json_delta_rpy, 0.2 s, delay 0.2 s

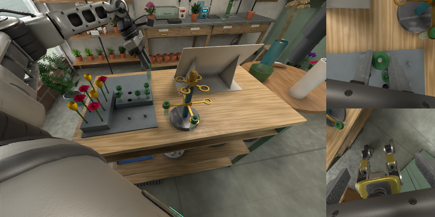R 327 -96 422, 0 0 -100, 0 -100 0, 110. L 510 351 226, 18 -38 -91, -91 -42 -1, 27. Base. Head 30 48. Camera 108 39 484, 58 33 -74, 50 -87 0

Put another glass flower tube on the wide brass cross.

{"left": {"position": {"x": 10.5, "y": -41.5, "z": 10.8}, "rotation": {"roll": -0.1, "pitch": 0.0, "yaw": -8.7}, "grip": 0.00}}
